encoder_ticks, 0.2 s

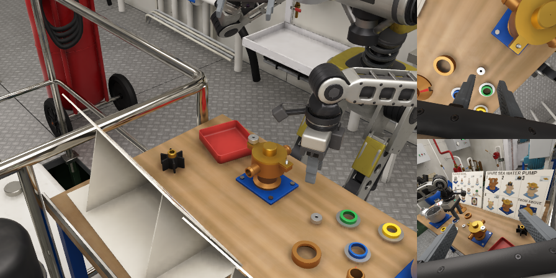R joints 40 36 -16 142 -128 78 24, 423 -97 339, 73 61 -29, 64 -77 -1, 110. L joints 79 40 -73 75 -101 97 -32, 538 260 131, 0 0 -100, -91 -42 0, 40. Torso joints 392. Base. Camera 1190 721 777, -50 -63 -59, -78 63 -1
2501,2457,1872,3667,591,2934,2323,110,2946,2504,1222,2902,898,3155,1685,40,392,0,0,2048

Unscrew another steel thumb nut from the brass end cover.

2501,2457,1872,3667,592,2934,2323,110,2967,2483,1220,2902,909,3176,1598,40,392,0,0,2048
